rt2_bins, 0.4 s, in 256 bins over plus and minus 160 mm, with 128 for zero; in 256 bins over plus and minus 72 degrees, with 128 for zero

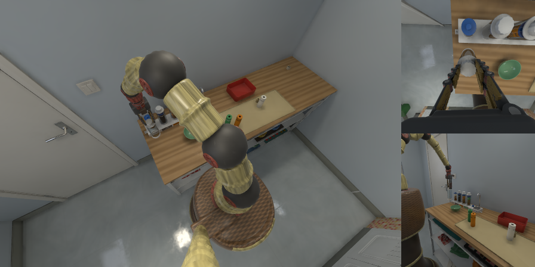R 644 202 267, 1 0 -100, 8 -100 0, 40. Base. Camera 38 163 1054, 41 -23 -88, -48 -88 0

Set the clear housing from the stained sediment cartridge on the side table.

0 123 130 73 128 128 128 201 128 128 128
